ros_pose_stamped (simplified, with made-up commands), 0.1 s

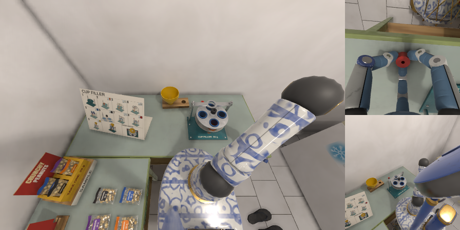R 251 -319 15, 1 1 -100, 42 91 1, 21, tips 0 -18 146, 17 9 146, -16 10 146. Base. Camera 12 151 757, 57 1 -82, 1 -100 0
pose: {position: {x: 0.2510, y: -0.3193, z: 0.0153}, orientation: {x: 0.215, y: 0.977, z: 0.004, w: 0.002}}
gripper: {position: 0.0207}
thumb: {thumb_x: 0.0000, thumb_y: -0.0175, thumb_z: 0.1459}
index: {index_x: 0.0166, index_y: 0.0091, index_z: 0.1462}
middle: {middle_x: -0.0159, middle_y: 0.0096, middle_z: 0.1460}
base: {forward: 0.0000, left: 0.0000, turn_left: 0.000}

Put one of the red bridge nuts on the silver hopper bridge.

pose: {position: {x: 0.2531, y: -0.3184, z: 0.0240}, orientation: {x: 0.215, y: 0.977, z: 0.004, w: 0.002}}
gripper: {position: 0.0062}
thumb: {thumb_x: 0.0000, thumb_y: -0.0057, thumb_z: 0.1400}
index: {index_x: 0.0014, index_y: 0.0012, index_z: 0.1381}
middle: {middle_x: -0.0011, middle_y: 0.0004, middle_z: 0.1383}
base: {forward: 0.0000, left: -0.0001, turn_left: 0.000}
